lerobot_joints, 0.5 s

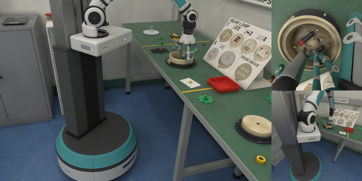R joints -42 36 101 0 42 -8, 465 369 839, 1 1 -100, 64 77 1, 0, tips 0 -5 145, 110 -36 132, 7 7 148, -6 7 147, -110 -36 132. Torso joints 631. Base. Camera 971 -932 1387, -48 71 -51, 82 57 2
{"j1.pos": -42.2, "j2.pos": 35.9, "j3.pos": 101.0, "j4.pos": 0.2, "j5.pos": 42.4, "j6.pos": -8.1, "grip.pos": 0, "thumb_x.pos": 0.0, "thumb_y.pos": -4.6, "thumb_z.pos": 144.8, "index_x.pos": 110.2, "index_y.pos": -35.6, "index_z.pos": 131.7, "middle_x.pos": 6.6, "middle_y.pos": 7.3, "middle_z.pos": 147.5, "ring_x.pos": -6.0, "ring_y.pos": 6.7, "ring_z.pos": 147.0, "little_x.pos": -110.0, "little_y.pos": -35.8, "little_z.pos": 131.5, "t1.pos": 630.8, "forward.pos": 0.0, "left.pos": 0.0, "turn_left.pos": 0.0}

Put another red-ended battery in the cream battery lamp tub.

{"j1.pos": -42.2, "j2.pos": 37.6, "j3.pos": 100.8, "j4.pos": 0.2, "j5.pos": 41.2, "j6.pos": -8.1, "grip.pos": 0, "thumb_x.pos": 0.0, "thumb_y.pos": -1.6, "thumb_z.pos": 143.8, "index_x.pos": 108.1, "index_y.pos": -35.6, "index_z.pos": 133.5, "middle_x.pos": 1.6, "middle_y.pos": 2.3, "middle_z.pos": 143.5, "ring_x.pos": -1.0, "ring_y.pos": 1.7, "ring_z.pos": 144.0, "little_x.pos": -106.5, "little_y.pos": -34.2, "little_z.pos": 135.1, "t1.pos": 630.2, "forward.pos": -0.1, "left.pos": -0.1, "turn_left.pos": 0.0}
